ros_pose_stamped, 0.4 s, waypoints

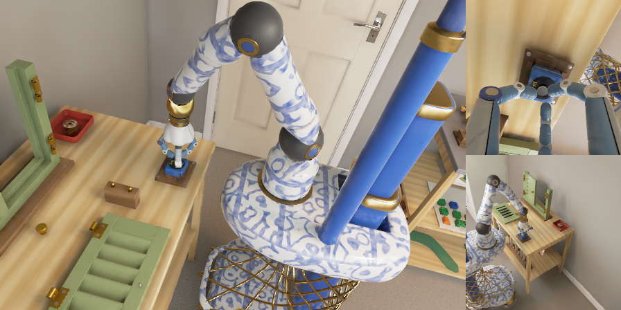R 389 -42 61, 1 0 -100, -97 26 -1, 23, tips 0 -20 132, 20 4 132, -14 12 132. Base. Camera 192 709 823, 3 -73 -68, -97 -17 14
pose: {position: {x: 0.3889, y: -0.0416, z: 0.0607}, orientation: {x: -0.610, y: 0.792, z: -0.001, w: 0.003}}
gripper: {position: 0.0228}
thumb: {thumb_x: 0.0000, thumb_y: -0.0195, thumb_z: 0.1323}
index: {index_x: 0.0197, index_y: 0.0045, index_z: 0.1321}
middle: {middle_x: -0.0137, middle_y: 0.0125, middle_z: 0.1319}
base: {forward: 0.0000, left: 0.0000, turn_left: 0.000}

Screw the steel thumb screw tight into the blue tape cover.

pose: {position: {x: 0.3878, y: -0.0426, z: 0.1344}, orientation: {x: -0.599, y: 0.801, z: 0.000, w: 0.003}}
gripper: {position: 0.0460}
thumb: {thumb_x: 0.0000, thumb_y: -0.0315, thumb_z: 0.1333}
index: {index_x: 0.0277, index_y: 0.0145, index_z: 0.1331}
middle: {middle_x: -0.0268, middle_y: 0.0156, middle_z: 0.1329}
base: {forward: 0.0003, left: -0.0006, turn_left: 0.000}
